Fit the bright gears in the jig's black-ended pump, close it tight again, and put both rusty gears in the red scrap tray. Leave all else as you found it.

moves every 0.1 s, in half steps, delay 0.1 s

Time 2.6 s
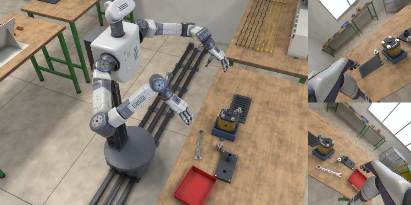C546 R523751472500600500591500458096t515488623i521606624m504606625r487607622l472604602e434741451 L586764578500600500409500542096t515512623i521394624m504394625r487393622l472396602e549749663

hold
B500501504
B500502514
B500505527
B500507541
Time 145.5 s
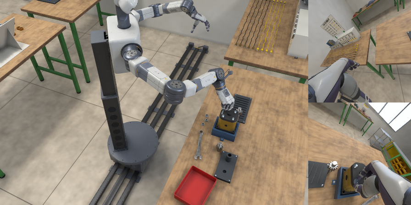C546 R596793521499600500567500426004t516533624i516560625m506544569r490540561l479540555e516727488 L574764683500600500401500483096t515512623i521394624m504394625r487393622l472396602e495749732

R500500500501388499500
R500500500503398500500m500500497r500501498l500501498
R500500500503412500500
R500502500503420500500t500511497m500500497r499501498l500501498
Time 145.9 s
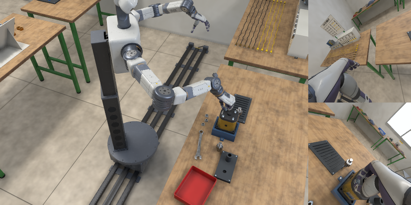C546 R596793521499600499600501492004t516534623i516561625m506544566r490540558l479540553e503728479 L574764683500600500401500483096t515512623i521394624m504394625r487393622l472396602e495749732

R500502500503422500500
R500502500501424501500
R500500500500424500500m500501499r500502499
R500500500500422500500
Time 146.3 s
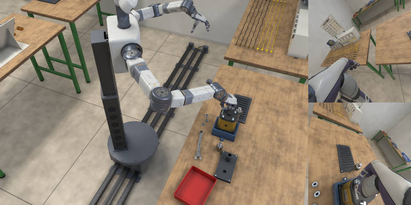C546 R596793521499600499590501544004t515534624i516561625m506544563r490541556l478541551e501729478 L574764683500600500401500483096t515512623i521394624m504394625r487393622l472396602e495749732

R500500500501418499500
R500500500503410500500e551526532
R500500500501398501500
R501502501500404500500t501507498i502491498
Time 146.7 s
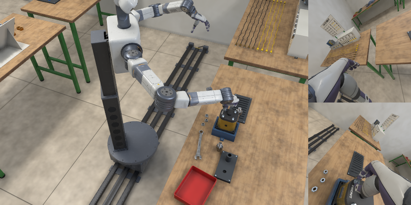C546 R596793521500600500553500585004t515533624i516561625m506545563r490543556l478541551e508731482 L574763683500600500401500483096t515512623i521394624m504394625r487393622l472396602e495749732

R501500501t500502500i500498500
R500500500500498500500t500499500i500502500
R499500499499550501500t499497500i499504500
R499502499500580500500
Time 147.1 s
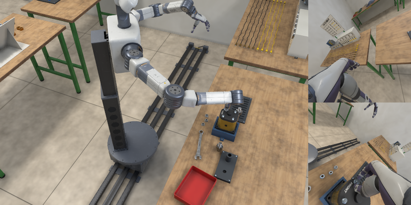C546 R596793521500600500517500599007t515531624i516561625m506545563r490543556l478541551e516734488 L574764683500600500401500483096t515512623i521394624m504394625r487393622l472396602e494749732

R499500499499590499500e434480455
R499500499499590499500t500499500i500501500m500500502r500499502l500499502
R499500501500586497500
R500500500501580499500
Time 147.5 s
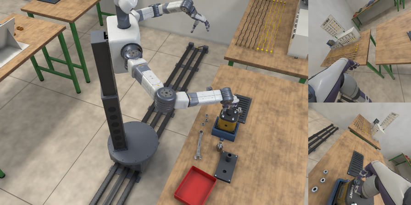C546 R596793521499600499561501579010t514530624i515564625m506545563r490543556l478541551e505732480 L574764683500600500401500483096t515512623i521394624m504394625r487393622l472396602e495749732

R500500500501578499500m500500502r500500502l501500501
R500500500500578500500t501499500
R500500503500580500500r500500501
R500500500500584500500m500499501
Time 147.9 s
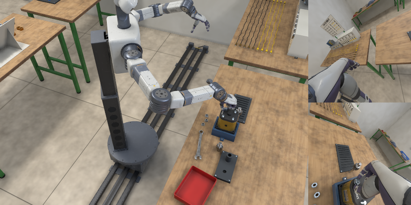C546 R596793521499600500594501535011t515529624i515565625m506545565r490542559l478540553e500730478 L574763683500600500401500483096t515512623i521394624m504394625r487393622l472396602e495749732

R501500499499588499500
R503502500499600499500
R501502501500616500500e569500540
R501502501500626500500
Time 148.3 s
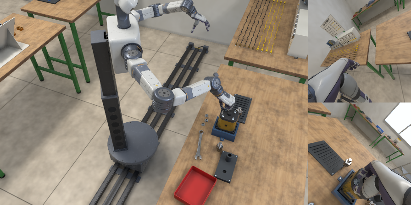C546 R596793521500600500595500469011t515528624i515565625m507544566r490542559l479541554e505731480 L574763683500600500401500483096t515512623i521394624m504394625r487393622l472396602e495749732

R500500500499628501500
R501502501499628501500e593506577
R500500503500628503500t500504500i500496500m500500508r500498507l500498506
R499500501498612504500
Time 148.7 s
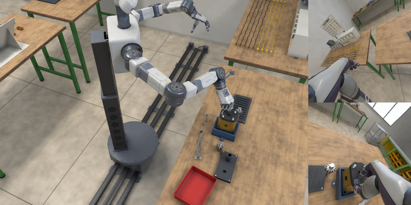C546 R596793521501600501550500413011t515528624i515565625m507544566r490542559l479541554e521732492 L574764683500600500401500483096t515512623i521394624m504394625r487393622l472396602e495749732

R499502501498588504500t500504500i500495500
R499502501500558503500t500504500i499500500
R499502501501534501500t500503499i500496499e520494525
Rt501508498i502491497m500500497r500500498l501501498
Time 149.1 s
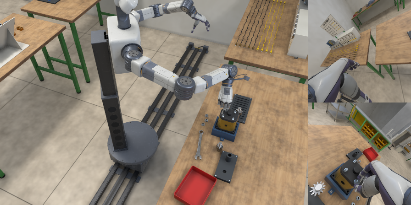C546 R596793521500600500478500402006t515532624i515562626m507544574r490540566l478539559e532734503 L574764683500600500401500483096t515512623i521394624m504394625r487393622l472396602e495749732

R500500500500498500500t501512496i502485495r500500497
R500500500500470500500i502486495m500500497r500500497l501500497e487490482
R500500500500442500500t501513496m500500497r500500497l501500497
R500500500500412500500m500500497r500500497
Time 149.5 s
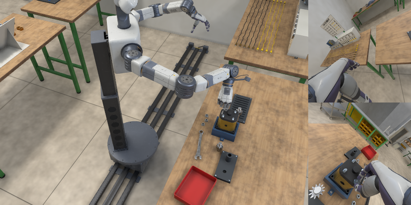C546 R596793521500600500479500402004t515533624i516560625m507544571r490540563l479539557e532732503 L574764683500600500401500483096t515512623i521394624m504394625r487393622l472396602e495749732

R499500499500390500500m500500497r500500497l500500498
R500500500500376500500m500500497r500500497l500500498
R500500500501374501500
R500500500503372500500m500500497r500501497l500501498
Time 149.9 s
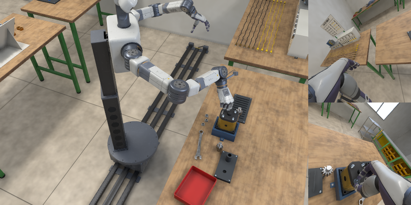C546 R596793521500600500537500407004t516533624i516560625m507544568r490540560l479539554e520730491 L574764683500600500401500483096t515512623i521394624m504394625r487393622l472396602e494748732

R500500500503374500500
R500500500501384499500m500500497
R500500500501398499500m500501498r499501499l500501499
R500500500501410499500
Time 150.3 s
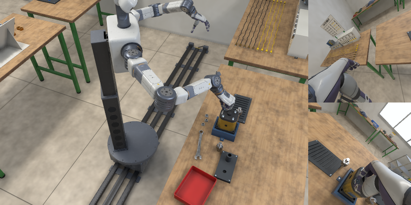C546 R596793521499600499597501476004t516534624i516560625m507544564r490541557l479540552e505730480 L574763683500600500401500483096t515512623i521394624m504394625r487393622l472396602e494748732

R500500500501418499500
R500500500503420500500r500502499l500501499
R500500500503422500500
R500500500503422500500
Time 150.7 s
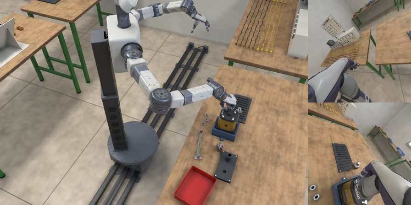C546 R596793521500600499594501534004t515534624i516560625m507545563r490542556l478541551e500730478 L574764683500600500401500483096t515512623i521394624m504394625r487393622l472396602e494748732

R500500500501418499500
R500500500500418500500
R500500500500406500500e557532535
R500500500500390500500
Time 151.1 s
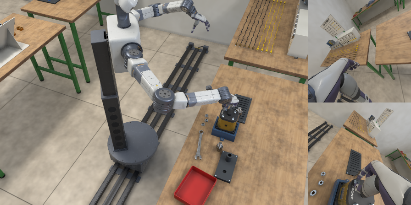C546 R596793521500600500563500578004t515534624i516560625m507545563r490543556l478542551e505732481 L574764683500600500401500483096t515512623i521394624m504394625r487393622l472396602e494748732

R501500501500408500500
R501500501500450500500
R499500501500484500500
R497500500500498500500
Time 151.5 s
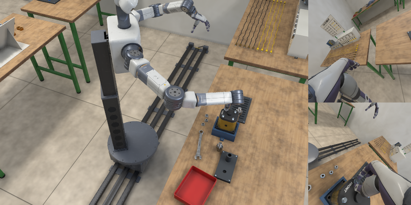C546 R596793521500600500511500599004t516533624i516560625m507545563r490543556l478542551e517737489 L574764683500600500401500483096t515512623i521394624m504394625r487393622l472396602e495749732

hold
R500500500499502501500t500509497i501491497
R500500500499508501500t500503499i500497499
R500500500500522500500t501499500i500501500
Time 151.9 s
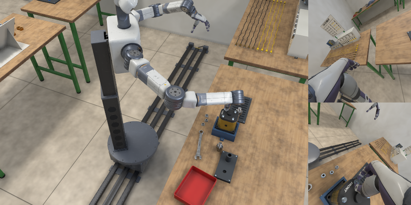C546 R596793521500600500510500599005t515533624i516560625m507545563r490543556l478542551e518737489 L574764683500600500401500483096t515512623i521394624m504394625r487393622l472396602e495749732

R499500499500552500500t501497500i500503500
R499500499499578499500t501497500i500504500
R499500499499592499500t500498500
R499498499501590499500e442478464
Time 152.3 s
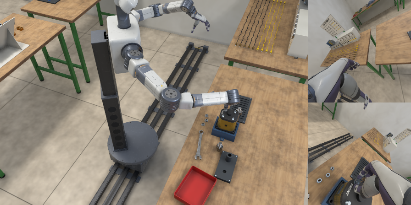C546 R596793521499600499540501592009t516530624i516563625m507545563r490543556l478542551e510736484 L574764683500600500401500483096t515512623i521394624m504394625r487393622l472396602e495749732

R500498500501588499500m500500501r500500501l500500501
R501498501501584499500
R500500503500582500500m500500502r500499502
R500500500500580500500t500499500m500498504r500500503l501498503
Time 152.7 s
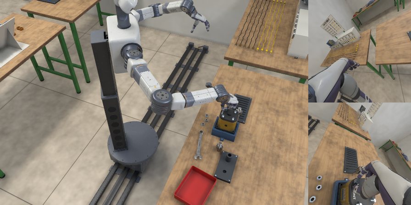C546 R596793521499600500585501553011t516529624i516565625m507545564r490543557l478542551e501733478 L574764683500600500401500483096t515512623i521394624m504394625r487393622l472396602e495749732

R500500500499582499500i500501500m500499503r500498505l501498505
R500500500499586499500t499499500m500498505r500499504l500499504
R501500501500592500500m500498504r500500503l500500503
R503500500500604500500m499498504r500500502
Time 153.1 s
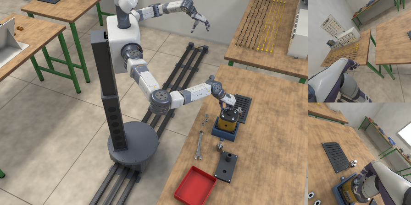C546 R596793521500600500600500499012t515528624i516566625m507543568r490541562l478540556e501733478 L574764683500600500401500483096t515512623i521394624m504394625r487393622l472396602e495749732

R501502499500620500500m499500502r500500502l500500502
R500500500499626501500m500501502r500500502e585514557
R501500501499630501500r500500502
R501500501497630503500i499500500m500501502e592512579
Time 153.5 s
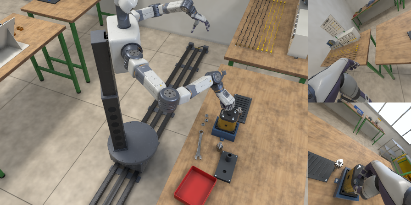C546 R596793521500600501572501430011t515528624i516566625m506542572r490541564l478540558e513736485 L574763683500600500401500483096t515512623i521394624m504394625r487393622l472396602e495749732

R499502501497624503500t500504500i499497500r500499501l501499501
R499500501498606504500i500497500r500499501
R497502503500582503500t500504500i500496500m500501501e547496554
R496502501500554503500t500504500i500496500
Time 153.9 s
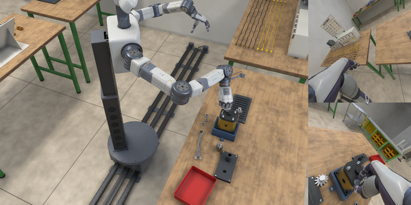C546 R596793521501600500498500400008t515531624i515564625m506543574r490540566l479539559e528738500 L574764683500600500401500483096t515512623i521394624m504394625r487393622l472396602e495749732

R499498501499530501500i500496500e516484520
Ri500497499
R500500500500492500500t501508497i501493497m500500497r500500498l500500498e499484496
R499502499501464501500t501513495i502487495r500500497e484484477
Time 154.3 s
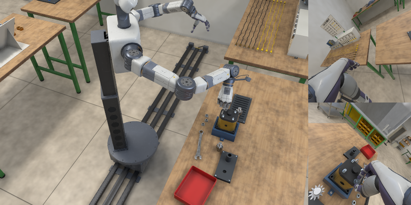C546 R596793521500600499472500404005t515532625i515562626m506544574r490540566l479539559e532736505 L574763683500600500401500483096t515512623i521394624m504394625r487393622l472396602e494748732

R499500499501436501500m500500497r500500497l501500497
R500498497500406500500m500500497r500500497
R501498499501386499500m500500497r500500497l501501498
R499498499501376499500m500500497r500500497l500500498
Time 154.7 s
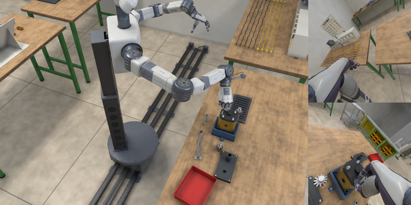C546 R596793521499600500511500401004t515534624i516561625m507544571r490540563l479539556e527734498 L574764683500600500401500483096t515512623i521394624m504394625r487393622l472396602e495749732

R500498500500374500500m500500497r500500497l500500498
R500500500500372500500
R500498500501374499500m500500497r500501497l500501498
R500498500501388499500
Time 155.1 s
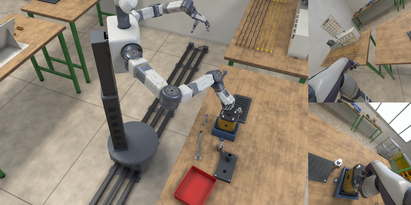C546 R596793521499600499576500434004t516534623i516561625m507544567r490540560l479540554e511732484 L574763683500600500401500483096t515512623i521394624m504394625r487393622l472396602e495749732

R500498500501402499500t500512497m500500497l500501498
R503498500503412500500t500511497i502487496m500501498r499501499
R501498501503418500500
R501498501503420500500e497494497
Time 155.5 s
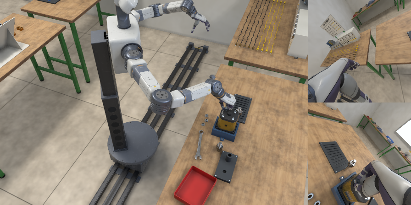C546 R596793521499600499600501503004t516534624i516561625m507544564r490541557l478541552e500732478 L574764683500600500401500483096t515512623i521394624m504394625r487393622l472396602e495749732

R500500500501420499500t500512496m500500499r500501499l500501499
R501500499501418499500
R501500501501416499500
R501498501500412500500e544526527
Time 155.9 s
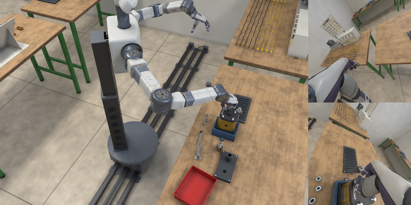C546 R596793521500600499579501561004t515534624i516561625m507545563r490542556l478542551e502732479 L574764683500600500401500483096t515512623i521394624m504394625r487393622l472396602e495749732

R501500501500400500500
R500500500501394501500t501510497i502490497r500501500
R500498503501430501500t500504499i501496499
R500498503500482500500t500499500i500501500r500499500
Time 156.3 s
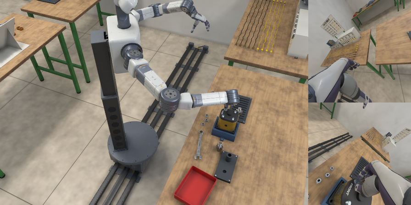C546 R596793521500600500526500597004t515534624i516561625m507545562r490542556l478542550e514737486 L574763683500600500401500483096t515512623i521394624m504394625r487393622l472396602e495749732

R499498501499536499500t499497500i499503500r500499500
R497500497497572500500i499504500
R497500497499590501500i500502500
R499500499500592500500t500499500i500501500m500500502r500500502l500499501
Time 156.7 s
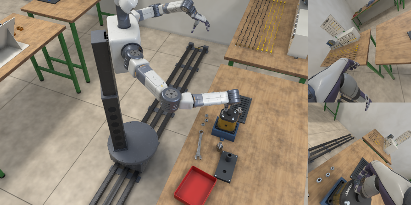C546 R596793521500600500537500593009t515530624i515563625m507545562r490542556l478542550e511737484 L574764683500600500401500483096t515512623i521394624m504394625r487393622l472396602e495749732

R500500500501588499500
R500500500500584497500t500499500l500500501
R500500500501582499500t500499500m500500502r500499502l501499503
R499500501500582500500t500498500i500501500m500497504r500497503e488488492
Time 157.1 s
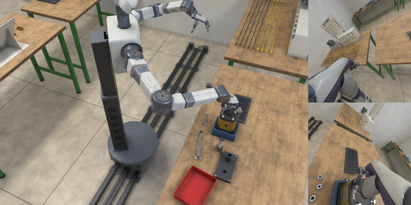C546 R596793521499600500583501555010t515530624i515565625m507545564r490542558l478541551e501734479 L574764683500600500401500483096t515512623i521394624m504394625r487393622l472396602e495749732

R500498500500582500500m500499504r500497504l501498503
R501498501499586499500l500499505
R501500501500590500500m499500502r500501504
R501502501500602500500m499500502r500501504
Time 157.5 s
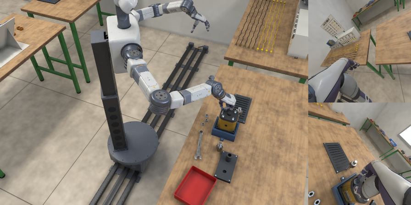C546 R596793521500600500600500502012t515528624i515566625m507543568r490539562l479539556e500733478 L574764683500600500401500483096t515512623i521394624m504394625r487393622l472396602e495749732

R501502499499616501500m500500502r500501503l501500502
R501500501499628501500m500500502
R501500501499630501500m500500502e593514569
R501502501499630501500m500500502
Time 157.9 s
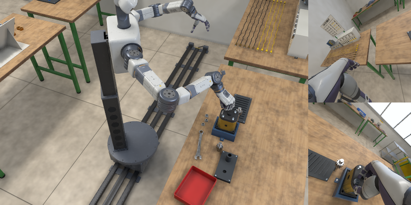C546 R596793521500600501575501434012t515528624i515566625m506543570r490540566l479539559e512736485 L574763683500600500401500483096t515512623i521394624m504394625r487393622l472396602e495749732

R500500500499626501500t500504500i500497500m500501503
R497502503498610504500
R496502501498586504500t500504500i500496500e550498557
R496502501500558503500t500503500i500496500e537484540
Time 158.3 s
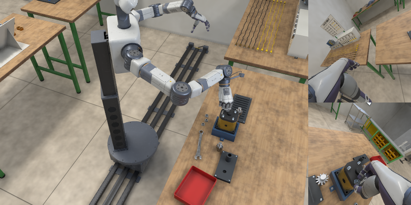C546 R596792521501600500501500400008t515530624i515564625m506544573r490540566l479539560e527739499 L574764683500600500401500483096t515512623i521394624m504394625r487393622l472396602e495749732

R500498500499536501500t500503500i500496500
Rt500501500i500499500e508492512
R500500500501498501500t501507498i501494498m500500499r500501499l500500499
R500500500500470500500t502511496i502488496m500500497r500500497l500500497e489482483
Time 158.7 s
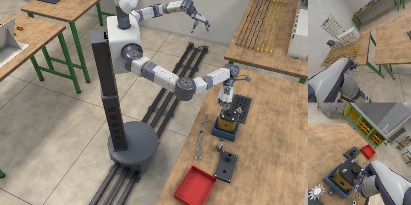C546 R596793521500600499472499404006t515532624i515562626m506544574r490540566l479539560e532737505 L574764683500600500401500483096t515512623i521394624m504394625r487393622l472396602e495749732

R499500499500442500500t502513496i502487495
R499498499500412500500t501513496i502487495m500500497r500500497l501500497
R499500499503388500500m500500497r500500497
R500500500503376500500m500500497r500500497l501501498
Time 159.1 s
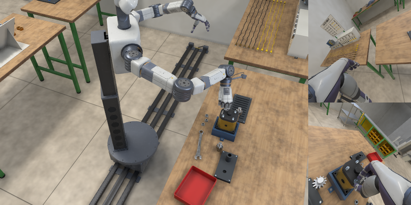C546 R596793521500600500506500400004t516533624i516560625m507544571r490540563l479539557e527734498 L574764683500600500401500483096t515512623i521394624m504394625r487393622l472396602e495749732

R500498500500372500500m500500497r500500497l500500498
R500500500500372500500
R500500500501374499500m500500497r500501497l500500498e410488441
R500498500501386499500
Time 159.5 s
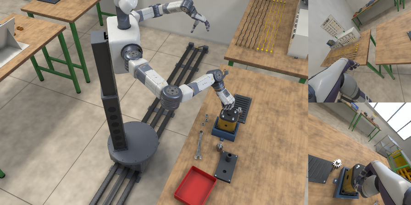C546 R596793521499600499580501440004t516533624i516560625m507544567r491540559l479539554e511733484 L574763683500600500401500483096t515512623i521394624m504394625r487393622l472396602e495749732

R500498500501400499500i502487496m500500497l500501498
R500500500501408499500r499501499
R500500500503416500500
R501500499503420500500
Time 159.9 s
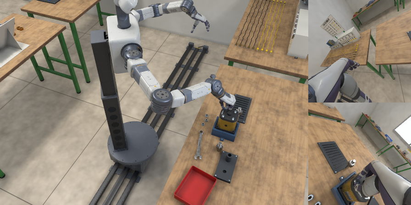C546 R596793521499600499600501500004t516534624i515561625m507544564r491541557l479540552e501732478 L574764683500600500401500483096t515512623i521394624m504394625r487393622l472396602e495749732

R501500499503420500500m500501499r500501499l500501499
R501500501501418499500
R501500501501416499500
R501498501500414500500
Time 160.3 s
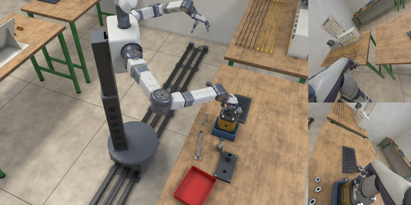C546 R596793521500600500585501553004t516534624i515561625m507545563r490542556l478541551e502732479 L574764683500600500401500483096t515512623i521394624m504394625r487393622l472396602e495749732

R501500501500402500500
R501500501500392500500
R501500501501414501500
R499500501501456501500
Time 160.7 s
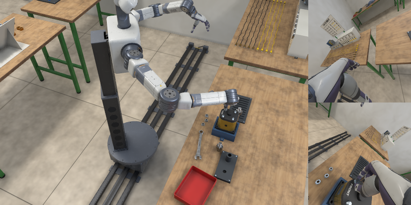C546 R596793521500600500529500596004t516534624i516561625m507545563r490542556l478541551e513736486 L574763683500600500401500483096t515512623i521394624m504394625r487393622l472396602e495749732

hold
hold
R500500500
hold
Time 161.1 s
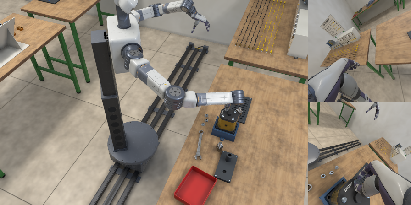C546 R596793521500600501510499599004t515533624i516560625m507545563r490542556l478541551e517737489 L574764683500600500401500483096t515512623i521394624m504394625r487393622l472396602e495749732

hold
R500500500499506499500t499508498i501491498r500501500
R500500500499520499500t500502500i500498500r500501500
R500500500500550500500t500499500i500502500r500499500
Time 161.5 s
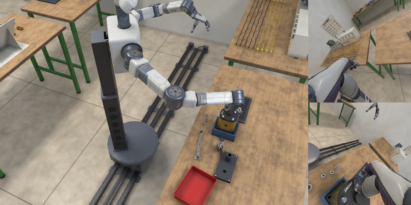C546 R596793521500600500511500599005t515533624i516560625m507545563r490542556l478541551e517737489 L574764683500600500401500483096t515512623i521394624m504394625r487393622l472396602e495749732

R499500499500578500500t500497500i500504500r500499500
R499500499500588500500
R499500499500588500500
R500500500500588500500
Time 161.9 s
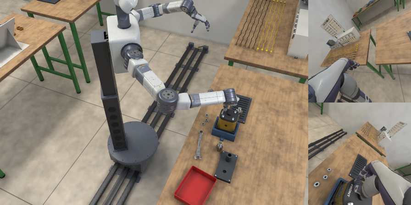C546 R596793521500600500546501589009t515530624i516564625m507545563r490542556l478541551e507736482 L574764683500600500401500483096t515512623i521394624m504394625r487393622l472396602e495749732

R500498500501586499500
R500498503500582497500t500499500m500500502r500500501l500499501
R499500501500580500500i500501500r500498503l500499503
R500500500500584500500t500499500m500499507r500499506l501498506
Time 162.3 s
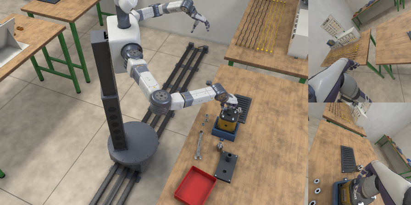C546 R596793521500600500591500542011t515529624i515565626m507545563r490542556l478541551e500733478 L574764683500600500401500483096t515512623i521394624m504394625r487393622l472396602e495749732

R501500499500588500500t500499500m500497506r500499504
R501500501499592499500t500499500m499499506
R501500501500604500500m499500505r500500502l500500502
R500500500500618500500
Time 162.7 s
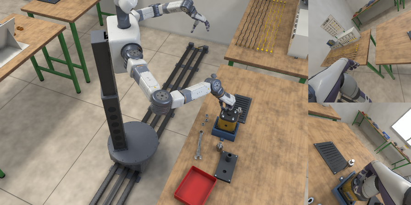C546 R596793521500600500599500485011t515528624i516566626m507543570r490540561l479539557e502734479 L574764683500600500401500483096t515512623i521394624m504394625r487393622l472396602e495749732

R500500500499626501500r500500502l500500502e584516556
R501500501499628501500r500500502
R501500501499628501500r500500502l500500501e594512579
R499502501497626503500t500505500i500495500m500500501r500500502
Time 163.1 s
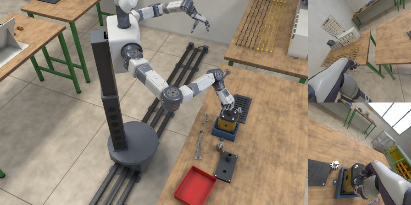C546 R596792521501600501556500417012t515528624i516566626m506543574r490540564l479539559e516737488 L574763683500600500401500483096t515512623i521394624m504394625r487393622l472396602e495749732

R499500501498608504500e571506574
R499500501500584503500i500494500
R499500501500556503500i500498500
R497500500500532503500t501505499i501494498m500500499r500500499e519496523
